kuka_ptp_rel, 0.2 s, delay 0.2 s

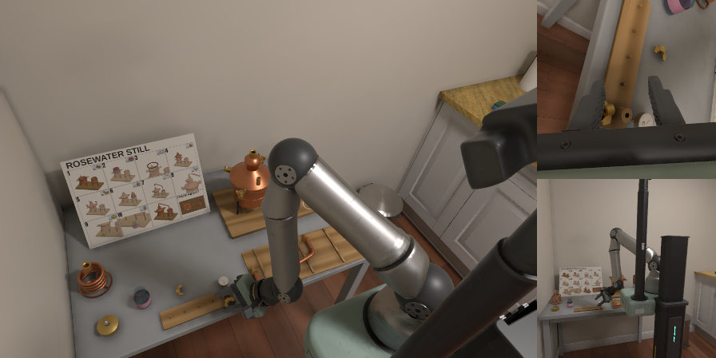R joints -37 54 12 141 -3 -62 100, 312 343 74, 42 62 -67, 68 28 68, 44. Torso joints 576. Base. Camera -132 495 1038, 62 -35 -70, -41 -91 9

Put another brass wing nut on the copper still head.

PTP_REL {A1 -3.39, A2 -1.63, A3 -3.60, A4 -0.17, A5 -2.59, A6 3.48, A7 -8.40}
